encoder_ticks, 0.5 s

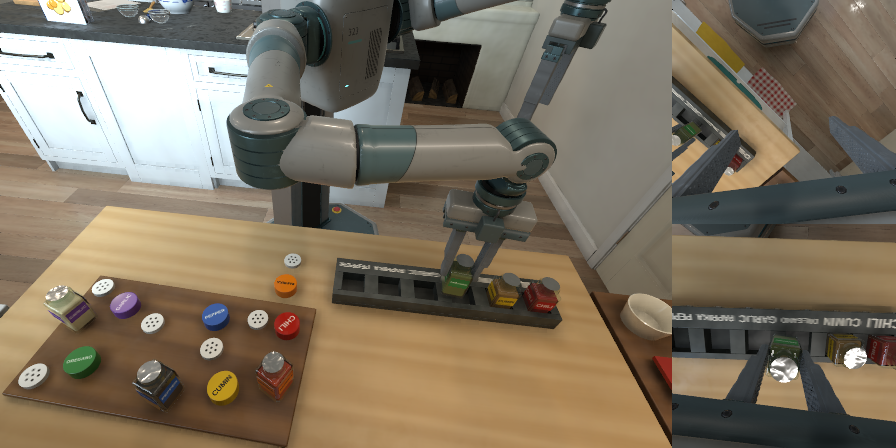R joints 88 49 -87 95 -91 92 -72, 635 -322 106, -1 0 -100, 88 48 -1, 44. L joints 112 12 -90 86 -69 96 -105, 587 -16 318, 0 0 -100, 0 100 0, 128. Torso joints 615. Base. Camera 704 -799 593, -45 58 -68, 75 65 5
3049,2606,1056,3135,1012,3090,1227,44,3323,2187,1029,3025,1263,3146,852,128,615,0,0,2048

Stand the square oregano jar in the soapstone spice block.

3049,2570,1058,3093,1004,3087,1146,34,3323,2187,1029,3025,1264,3146,853,128,615,0,0,2048
